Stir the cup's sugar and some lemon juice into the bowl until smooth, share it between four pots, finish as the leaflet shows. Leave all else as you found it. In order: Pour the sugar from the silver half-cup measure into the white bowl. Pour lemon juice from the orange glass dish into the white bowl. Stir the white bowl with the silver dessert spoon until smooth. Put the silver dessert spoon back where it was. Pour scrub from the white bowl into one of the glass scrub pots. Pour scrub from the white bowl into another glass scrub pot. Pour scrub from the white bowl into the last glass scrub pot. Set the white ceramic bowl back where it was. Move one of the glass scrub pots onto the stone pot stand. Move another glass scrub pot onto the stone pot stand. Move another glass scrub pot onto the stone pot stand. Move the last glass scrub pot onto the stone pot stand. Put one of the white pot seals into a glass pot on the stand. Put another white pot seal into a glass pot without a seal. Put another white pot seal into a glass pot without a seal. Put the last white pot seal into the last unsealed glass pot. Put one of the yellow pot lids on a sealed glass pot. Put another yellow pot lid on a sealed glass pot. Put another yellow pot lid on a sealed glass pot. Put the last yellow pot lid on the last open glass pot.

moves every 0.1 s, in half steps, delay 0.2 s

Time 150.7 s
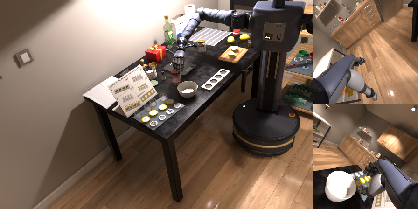C539 R510744634490583445485444418040t515519624i521574625m504574626r488575622l473577609e555697745 L716716538500600500558500581096t515512623i521394624m504394625r487393622l472396602e791683608

B500500517
R499500504 L498500499 B500500507
B502500501
B506500500
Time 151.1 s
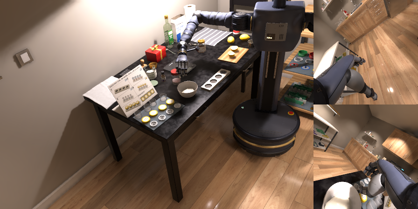C539 R514744620495583445493444417040t515519624i521574625m504574626r488575622l473577609e550697735 L728716543500600500551500586096t515512623i521394624m504394625r487393622l472396602e797683619

B512500500
R499502496 B517500500
B522500499
L498500499 B526500500
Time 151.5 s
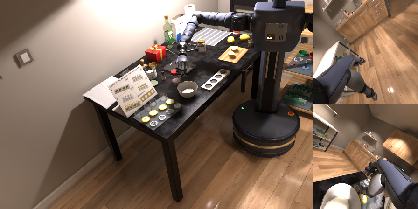C539 R513744618495583444493444417040t515519624i521574625m504574626r488575622l473577609e549697732 L728716541500600500550500586096t515512623i521394624m504394625r487393622l472396602e796683616

B531500500
B536500500
B540500500
B544500500
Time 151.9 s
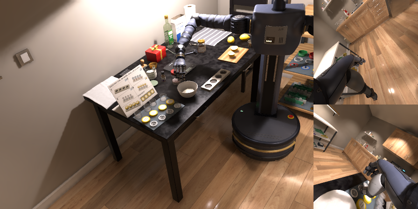C539 R509744607496583444493444417040t515519624i521574625m504574626r488575622l473577609e545697722 L724716530500600500550500586096t515512623i521394624m504394625r487393622l472396602e792683606

B548500500
B552500500
B556500500
B559500500
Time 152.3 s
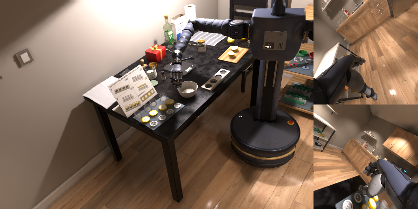C539 R502744587495583444493444417040t515519624i521574625m504574626r488575622l473577609e537697699 L716716510500600500550500586096t515512623i521394624m504394625r487393622l472396602e784683582

B562500501
B565500501
B567500500
B569500500
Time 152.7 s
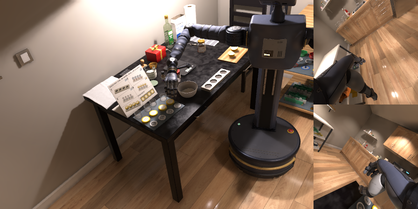C539 R494744565496583445493444417040t515519624i521574625m504574626r488575622l473577609e530697680 L708716488500600500550500586096t515512623i521394624m504394625r487393622l472396602e777683564

B571500500
B573500500
B574500500
B574500501
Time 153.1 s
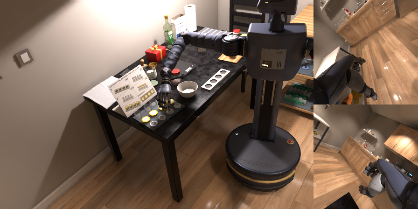C539 R482744533496583445493444417040t515519624i521574625m504574626r488575622l473577609e516697644 L696716457500600500550500586096t515512623i521394624m504394625r487393622l472396602e764683528

B574500501
B575500500
B575500500
B574500500
